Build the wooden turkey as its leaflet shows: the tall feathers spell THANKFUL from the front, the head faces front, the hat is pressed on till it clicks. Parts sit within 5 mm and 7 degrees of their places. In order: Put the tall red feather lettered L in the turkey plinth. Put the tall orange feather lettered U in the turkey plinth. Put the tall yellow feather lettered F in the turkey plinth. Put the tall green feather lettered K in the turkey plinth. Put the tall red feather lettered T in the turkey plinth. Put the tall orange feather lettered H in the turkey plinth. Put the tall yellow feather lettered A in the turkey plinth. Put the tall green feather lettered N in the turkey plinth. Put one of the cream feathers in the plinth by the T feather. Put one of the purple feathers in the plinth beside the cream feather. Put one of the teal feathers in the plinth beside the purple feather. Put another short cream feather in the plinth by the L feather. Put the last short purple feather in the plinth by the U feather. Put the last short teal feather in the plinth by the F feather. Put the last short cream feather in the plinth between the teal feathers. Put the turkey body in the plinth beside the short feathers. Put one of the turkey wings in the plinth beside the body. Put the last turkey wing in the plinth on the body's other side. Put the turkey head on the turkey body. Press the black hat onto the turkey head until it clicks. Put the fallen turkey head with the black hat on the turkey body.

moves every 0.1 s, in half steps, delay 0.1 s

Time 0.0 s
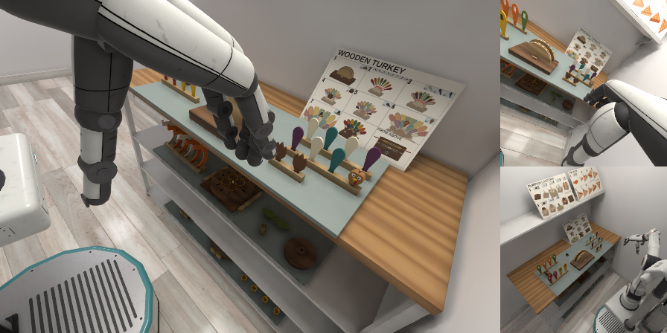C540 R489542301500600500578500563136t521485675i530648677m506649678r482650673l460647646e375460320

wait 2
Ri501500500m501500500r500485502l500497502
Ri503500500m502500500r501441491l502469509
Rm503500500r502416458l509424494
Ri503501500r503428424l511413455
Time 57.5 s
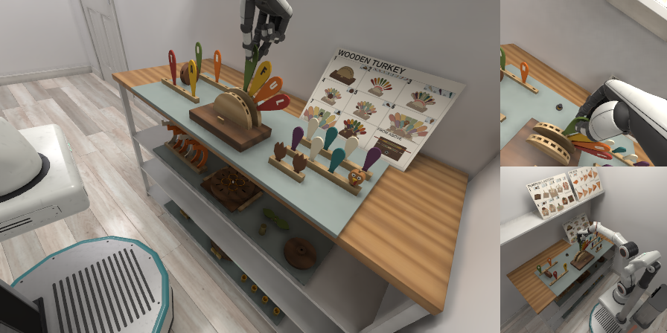C540 R511544430494599512564495576001t522556677i531578678m505578679r486557594l469556585e407464346

R496512500
R498502498
hold
hold
Rt499501499i499497499m500500499
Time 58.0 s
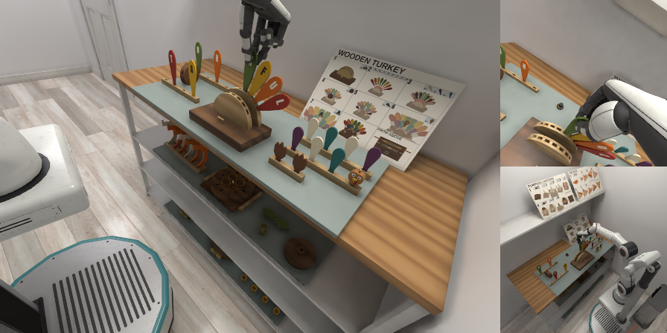C540 R510545430494599512564495576001t522556677i531578678m505577679r486557594l469556585e407464346

Rt500499500i500499500m500499500
Ri500501500m500501500
Rt500499500i500502500m500501500
Rt500499500i500503500m500503500
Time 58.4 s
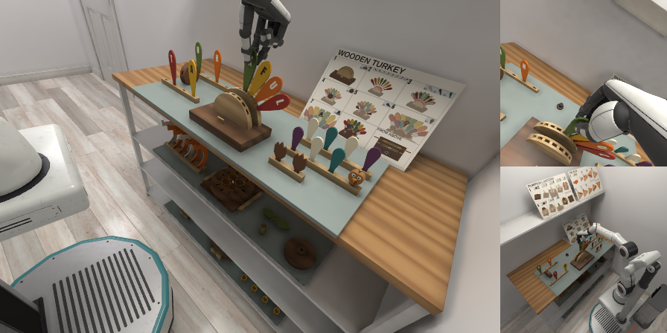C540 R510545430494599512564495576004t522554677i531579678m505579679r486557594l469556585e407464346

Rt500498500i500503500m499503500
Rt500492500i501508500m501508500
R498496498t500490499i501509500m502509499
R500478496i502506500m503507499
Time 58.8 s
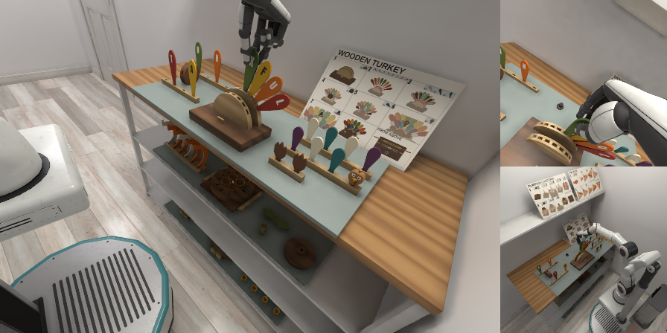C540 R510546430494599512564495576014t522549677i532585678m505585679r486557594l469556585e407464346

R502456494t499496500m503503500
R502440494m502501500
R494438502m501500500
R466456524498500500500t500501500
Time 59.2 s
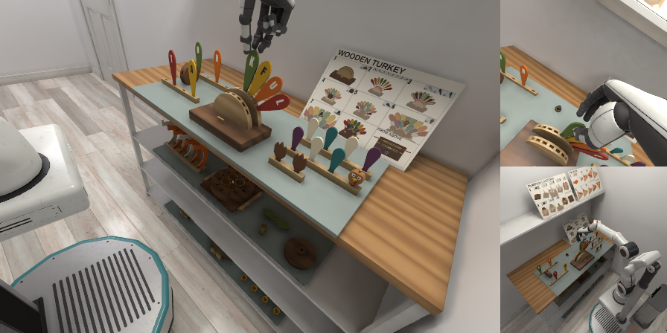C540 R510535430494599512564494576025t521543677i533589678m509589678r486557594l469556585e406463345

R436478548498500498500
R418500562498500496500
R416510564498500496500
R416518566498500498500
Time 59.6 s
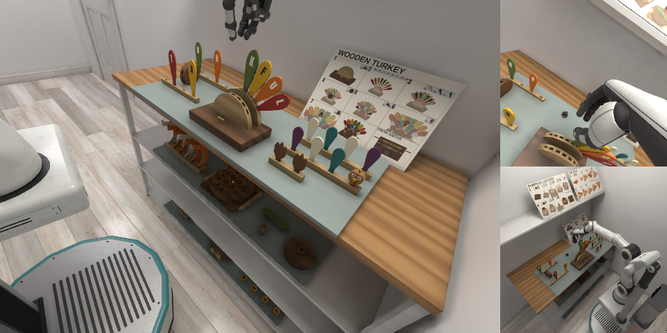C540 R497533440496599510565495576024t521544677i533589678m509589678r486557594l469556585e400462344

R416518566498500498500
R414518566498500498500
R416518562500500498500
R418520564500500498500
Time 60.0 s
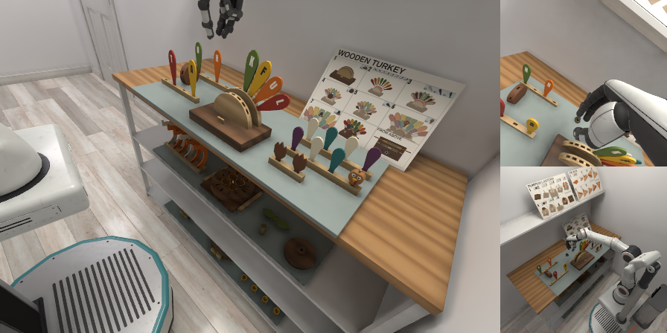C540 R479537455498600508565495576024t521544677i533589678m509589678r486557594l469556585e395461344

R418520562500500498500
R418518564500498498500
R418518562498498498500
R418518564498500498500
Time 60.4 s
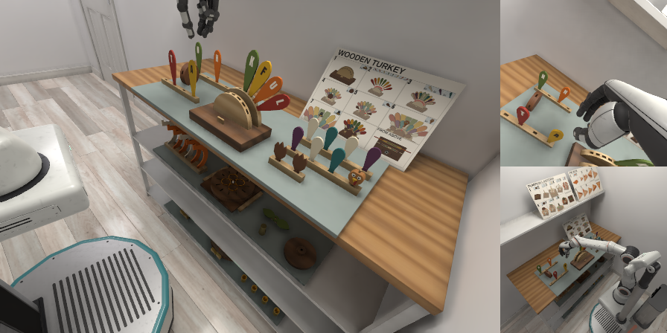C540 R462542469500600507565495576024t521544677i533589678m509589678r486557594l469556585e393462347

R418518564500500498500
R418522562500500498500
R422526560500500498500
R432532554500500498500
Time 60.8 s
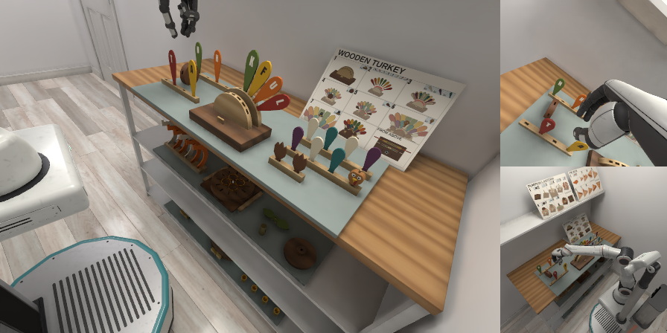C540 R444547484502600505565495576024t521544677i533589678m509589678r486557594l469556585e393463354

R442536544
R464536526
R484532510
R496520500
